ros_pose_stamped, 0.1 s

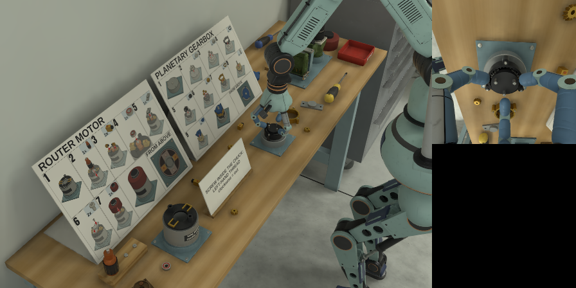R 349 230 59, -1 -3 -100, 89 -46 1, 48, tips 0 -32 133, 26 18 133, -27 17 133. Base. Camera -172 1388 1086, 40 -64 -66, -84 -54 0
pose: {position: {x: 0.3491, y: 0.2301, z: 0.0592}, orientation: {x: 0.854, y: 0.520, z: -0.011, w: 0.012}}
gripper: {position: 0.0479}
thumb: {thumb_x: 0.0000, thumb_y: -0.0319, thumb_z: 0.1334}
index: {index_x: 0.0263, index_y: 0.0181, index_z: 0.1333}
middle: {middle_x: -0.0268, middle_y: 0.0174, middle_z: 0.1331}
base: {forward: 0.0000, left: 0.0000, turn_left: 0.000}

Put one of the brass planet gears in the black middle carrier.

pose: {position: {x: 0.3471, y: 0.2276, z: 0.0752}, orientation: {x: 0.861, y: 0.508, z: -0.012, w: 0.012}}
gripper: {position: 0.0496}
thumb: {thumb_x: 0.0000, thumb_y: -0.0330, thumb_z: 0.1337}
index: {index_x: 0.0274, index_y: 0.0172, index_z: 0.1336}
middle: {middle_x: -0.0278, middle_y: 0.0177, middle_z: 0.1334}
